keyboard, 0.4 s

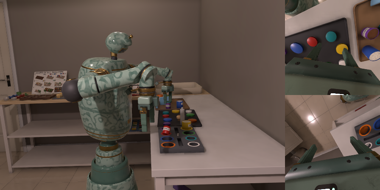R 13 299 936, 1 100 -1, 27 0 96, 110. L 176 389 1767, -1 100 -1, 56 1 83, 68. Base. Camera 490, -1 19 98, 100 4 0

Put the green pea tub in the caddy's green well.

L> d11 r2 w93 e1
